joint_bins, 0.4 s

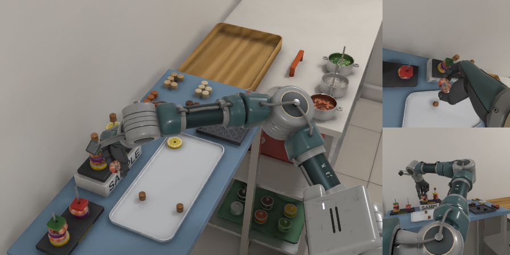R joints 123 29 -106 83 83 -83 72, 639 -102 113, 0 0 -100, 94 -35 1, 37, tips 14 19 124, 24 71 125, 6 71 125, -10 42 59, -22 41 53. Torso joints 457. Base. Camera 27 513 957, 42 -64 -65, -83 -55 0

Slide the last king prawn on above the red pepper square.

121 117 145 103 140 145 65 58 128 128 128 128 128 128 128 128 128 128 128 128 128 128 128 128 128 128 128
